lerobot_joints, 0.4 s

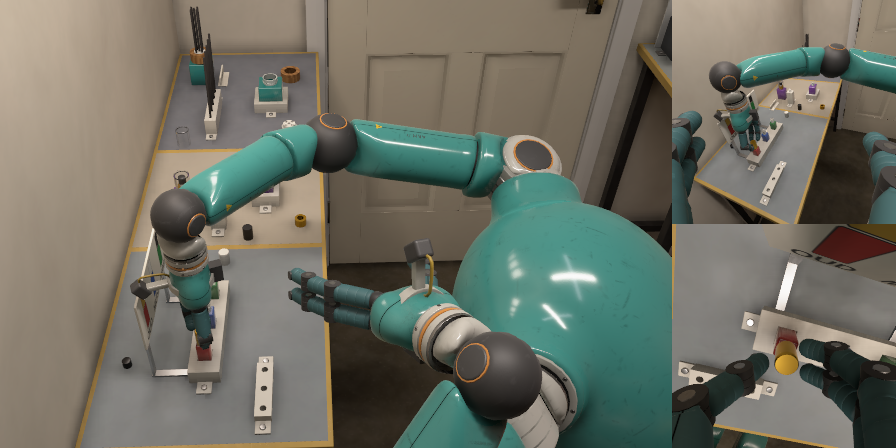R joints 131 20 -74 59 -81 97 -57, 538 104 90, 0 -1 -100, 57 -82 1, 24, tips 0 -21 146, 12 20 146, -12 20 146. L joints 81 81 49 138 -57 95 -55, 271 204 373, 64 -69 -33, -76 -62 -17, 126, tips 0 75 145, 12 -74 147, -12 -74 147. Torso joints 359. Base. Camera 164 754 937, 18 -73 -66, -97 -24 0
{"right_j1.pos": 130.6, "right_j2.pos": 19.9, "right_j3.pos": -74.1, "right_j4.pos": 59.0, "right_j5.pos": -81.4, "right_j6.pos": 97.2, "right_j7.pos": -56.7, "right_grip.pos": 19, "right_thumb_x.pos": 0.0, "right_thumb_y.pos": -20.9, "right_thumb_z.pos": 145.6, "right_index_x.pos": 11.5, "right_index_y.pos": 20.3, "right_index_z.pos": 146.1, "right_middle_x.pos": -11.5, "right_middle_y.pos": 20.4, "right_middle_z.pos": 146.4, "left_j1.pos": 80.5, "left_j2.pos": 81.2, "left_j3.pos": 49.2, "left_j4.pos": 138.3, "left_j5.pos": -57.4, "left_j6.pos": 94.7, "left_j7.pos": -55.0, "left_grip.pos": 100, "left_thumb_x.pos": 0.0, "left_thumb_y.pos": 75.2, "left_thumb_z.pos": 145.4, "left_index_x.pos": 11.5, "left_index_y.pos": -74.1, "left_index_z.pos": 146.5, "left_middle_x.pos": -11.5, "left_middle_y.pos": -74.1, "left_middle_z.pos": 146.5, "t1.pos": 358.6, "forward.pos": 0.0, "left.pos": 0.0, "turn_left.pos": 0.0}

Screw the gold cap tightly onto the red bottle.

{"right_j1.pos": 129.5, "right_j2.pos": 20.3, "right_j3.pos": -72.2, "right_j4.pos": 60.0, "right_j5.pos": -82.9, "right_j6.pos": 98.0, "right_j7.pos": -102.9, "right_grip.pos": 19, "right_thumb_x.pos": 0.0, "right_thumb_y.pos": -21.5, "right_thumb_z.pos": 145.6, "right_index_x.pos": 11.5, "right_index_y.pos": 20.1, "right_index_z.pos": 146.1, "right_middle_x.pos": -11.5, "right_middle_y.pos": 20.2, "right_middle_z.pos": 146.4, "left_j1.pos": 80.5, "left_j2.pos": 81.2, "left_j3.pos": 49.2, "left_j4.pos": 138.3, "left_j5.pos": -57.4, "left_j6.pos": 94.7, "left_j7.pos": -55.0, "left_grip.pos": 100, "left_thumb_x.pos": 0.0, "left_thumb_y.pos": 75.2, "left_thumb_z.pos": 145.4, "left_index_x.pos": 11.5, "left_index_y.pos": -74.1, "left_index_z.pos": 146.5, "left_middle_x.pos": -11.5, "left_middle_y.pos": -74.1, "left_middle_z.pos": 146.5, "t1.pos": 358.6, "forward.pos": 0.0, "left.pos": 0.0, "turn_left.pos": 0.0}
